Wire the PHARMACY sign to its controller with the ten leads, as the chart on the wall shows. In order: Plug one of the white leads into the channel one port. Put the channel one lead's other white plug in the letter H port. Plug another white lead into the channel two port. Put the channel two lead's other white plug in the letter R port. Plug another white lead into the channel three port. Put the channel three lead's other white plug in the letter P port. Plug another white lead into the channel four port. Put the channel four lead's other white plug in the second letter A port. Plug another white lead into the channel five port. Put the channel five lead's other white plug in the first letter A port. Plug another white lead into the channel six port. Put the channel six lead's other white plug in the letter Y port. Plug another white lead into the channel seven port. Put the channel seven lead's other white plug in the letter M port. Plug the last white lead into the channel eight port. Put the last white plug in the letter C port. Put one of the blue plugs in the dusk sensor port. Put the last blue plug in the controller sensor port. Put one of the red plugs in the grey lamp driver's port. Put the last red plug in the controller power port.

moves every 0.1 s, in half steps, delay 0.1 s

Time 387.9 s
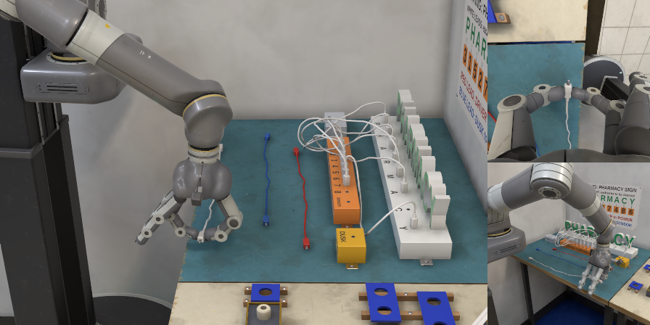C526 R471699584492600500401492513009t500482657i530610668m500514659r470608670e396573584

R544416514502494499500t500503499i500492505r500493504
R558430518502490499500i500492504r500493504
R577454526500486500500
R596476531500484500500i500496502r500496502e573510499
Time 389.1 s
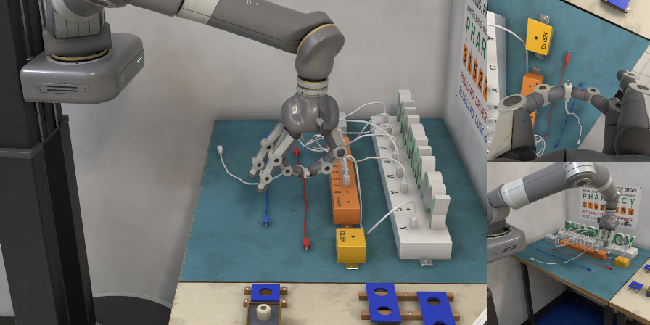C526 R525677602493600499403493478009t500482657i530595677m500514660r470598675e438573592

R585520527500484497500
R569540522499490496500
R545556515
R530566509499500498500e532552508
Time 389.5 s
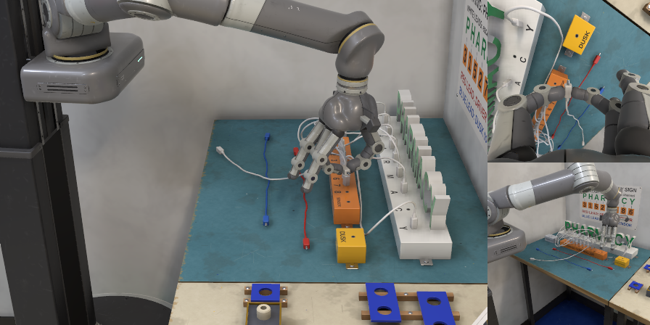C526 R543679608494600499406494467009t500482657i530595677m500514660r470597676e455582598

R528568506e529554508
R526564507e525548509
R522554508
R514538504
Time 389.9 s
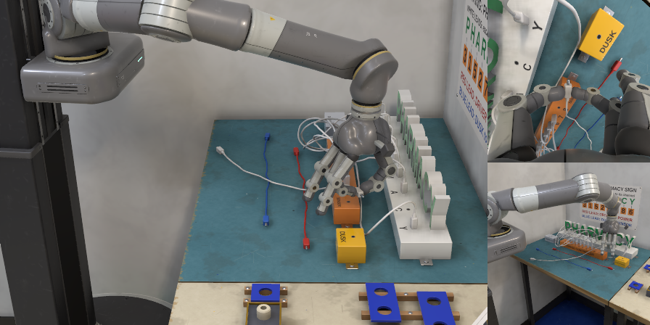C526 R551695610494600499406494467009t500482657i530595677m500514660r470597676e463593601

R506516501
R500504500
hold
hold
